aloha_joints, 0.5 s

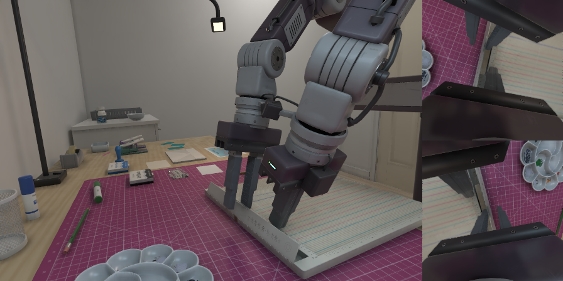R joints -21 67 66 -6 35 -70, 569 -7 49, 22 2 -97, 97 9 22, 26. L joints -3 67 77 41 39 -115, 523 54 33, 5 -42 -90, -100 -10 0, 0. Torso joints 645. Camera 746 385 245, -31 -93 -18, -94 32 -5
[-0.051, 1.167, 1.347, 0.723, 0.688, -2.004, 0.00, -0.368, 1.175, 1.144, -0.102, 0.607, -1.221, 0.24, 0.645]

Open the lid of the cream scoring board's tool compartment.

[-0.054, 1.161, 1.356, 0.718, 0.687, -1.999, 0.00, -0.373, 1.147, 1.190, -0.174, 0.511, -1.155, 0.24, 0.645]
